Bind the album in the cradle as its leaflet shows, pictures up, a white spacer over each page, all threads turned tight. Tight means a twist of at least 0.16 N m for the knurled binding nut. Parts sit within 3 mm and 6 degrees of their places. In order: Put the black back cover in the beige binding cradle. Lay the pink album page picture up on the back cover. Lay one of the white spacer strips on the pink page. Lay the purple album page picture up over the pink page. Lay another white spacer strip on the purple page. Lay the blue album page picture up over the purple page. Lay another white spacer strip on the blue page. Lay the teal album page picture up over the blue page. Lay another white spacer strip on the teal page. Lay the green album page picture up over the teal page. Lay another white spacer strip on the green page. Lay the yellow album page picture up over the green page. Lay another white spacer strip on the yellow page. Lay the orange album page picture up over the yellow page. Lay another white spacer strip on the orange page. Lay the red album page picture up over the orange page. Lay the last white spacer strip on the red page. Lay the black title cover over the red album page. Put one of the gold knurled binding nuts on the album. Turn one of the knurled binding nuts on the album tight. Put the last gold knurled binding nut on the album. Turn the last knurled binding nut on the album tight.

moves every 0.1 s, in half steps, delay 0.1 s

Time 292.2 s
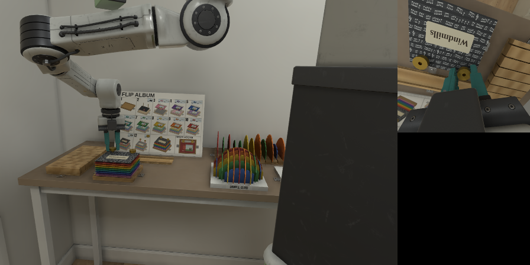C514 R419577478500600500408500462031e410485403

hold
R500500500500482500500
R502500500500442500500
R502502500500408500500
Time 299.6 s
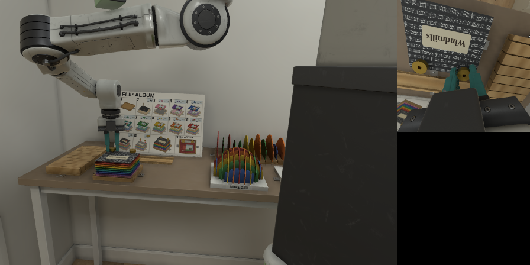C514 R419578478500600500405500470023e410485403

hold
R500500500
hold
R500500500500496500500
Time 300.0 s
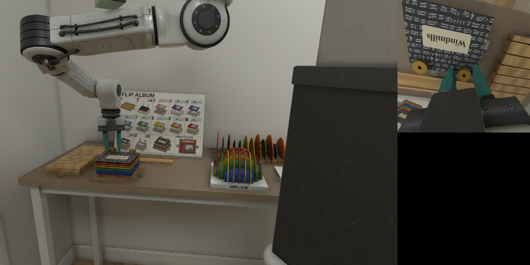C514 R419578478500600500405500470034e410485403

R500498500500464500500
R500498500500422500500e501508496
R500500500500396500500
R500500500500390500500
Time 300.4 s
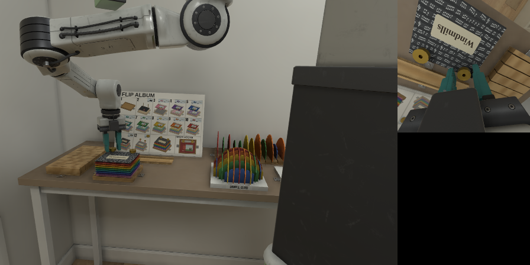C514 R419578478500600500422500438034e410486403

R500500500500390500500e505520493
R500500500500390500500
R500500500500390500500e505518493
R500500500500388500500
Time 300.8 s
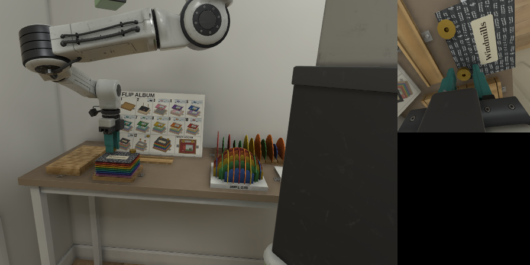C514 R419578478500600500490500401034e411490401

R502498500500388500500
R502500500500390500500e506522492
R500500500500390500500
R500500500500388500500
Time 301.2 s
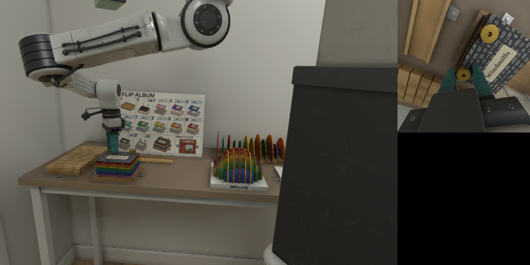C514 R419578478500600500556500417034e412495399

R500498500500388500500e507524494
R500498500500390500500
R500500500500390500500
R502500500500390498500e511528495
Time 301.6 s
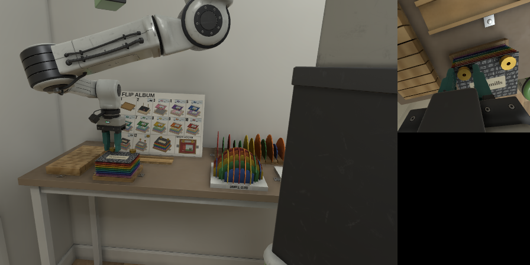C514 R419578478500600500600500493034e414500398

R500500500500390500500
R500500500498388500500
R502500500500388500500
R500498500500390500500e515534494
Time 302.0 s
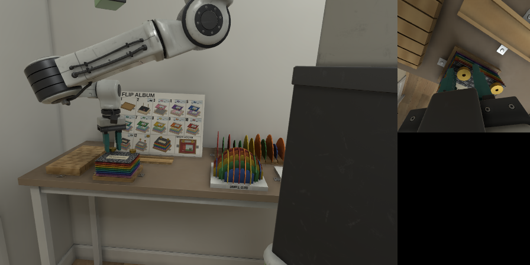C514 R419578478500600500574500567034e416507396

R500498498500390500500
R500500500500390500500
R500500500500388500500e522538499
R500500500500388500500
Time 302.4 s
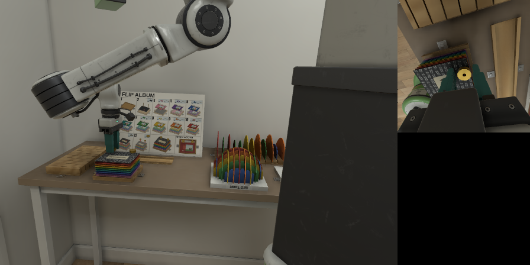C514 R419578478500600500504500600034e420515395

R500500500500390500500e523536501
R502500500500390500500
R500500500500390500500
R500500500500392500500e528540506
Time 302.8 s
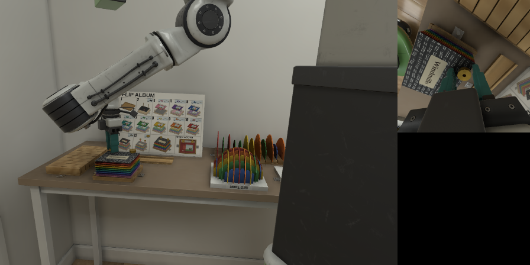C514 R419578478500600500431500573034e425523395

R500500500500426500500
R502498500500468500500
hold
R500500500500500500481
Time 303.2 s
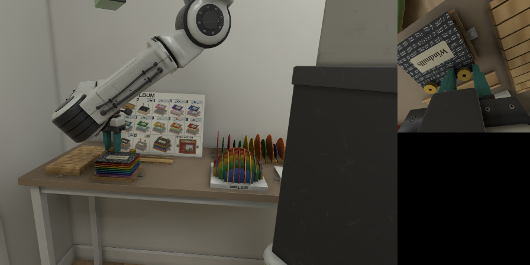C514 R419578478500600500407500537034e430529396

hold
hold
hold
hold
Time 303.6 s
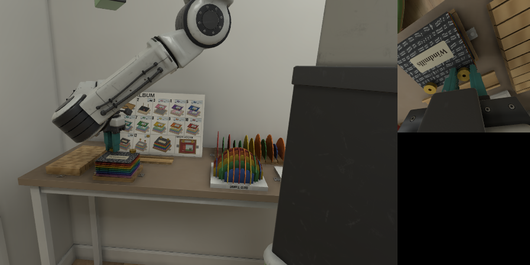C514 R419578478500600500407500537024e430529396

hold
R500498500500502500500
R500498500500536500500
R500500500500578500500e474466496
R500500500500604502500
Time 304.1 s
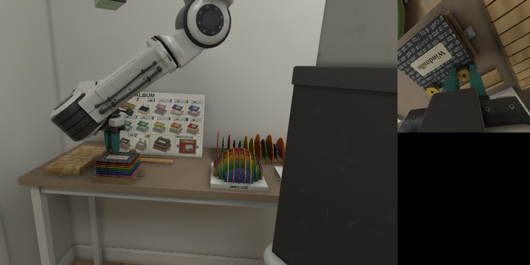C514 R419578478500600500415500552024e429528396

R500498500500610502500
R502498500500612500500e473458500
R502500500500612500500
R502500500500610500500e476456501
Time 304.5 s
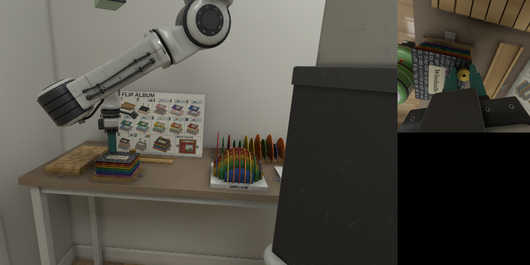C514 R419578478500600500477500597023e423520395

R502500500500610500500
R502500500500610500500
R502500500500612500500e481462504
R502500500500612500500
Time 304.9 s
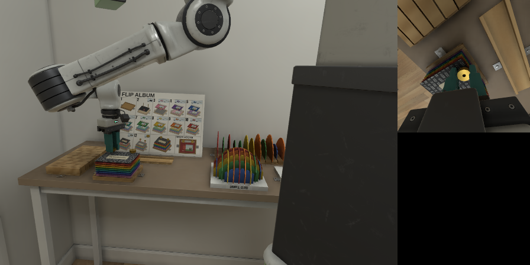C514 R419578478500600500554500584023e419512396

R502500500500612500500
R502500500500610500500e485466506
R502498498500610500500
R500498498500610500500
